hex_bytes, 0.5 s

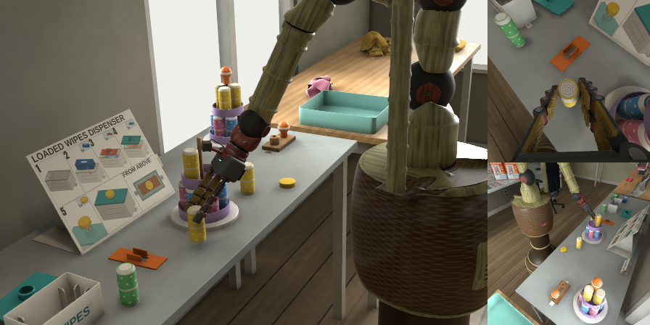R -162 791 1530, -58 79 -20, -33 0 94, 38. Camera 901, -2 39 92, 100 5 0

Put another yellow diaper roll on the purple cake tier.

B578AF34D8DE8136F5BAC
